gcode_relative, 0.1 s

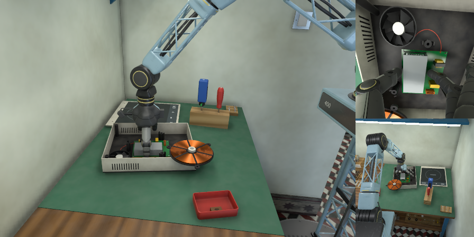R 803 -78 46, 0 -1 -100, 11 -99 1, 64, tips 0 -45 176, 30 122 159, 0 43 178, -30 122 159. Base. Camera 685 741 557, 0 -90 -43, -100 -2 4

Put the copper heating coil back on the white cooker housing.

G91 G1 X0.0 Y0.0 Z0.0 A0.0 B0.0 C0.0 S64.7
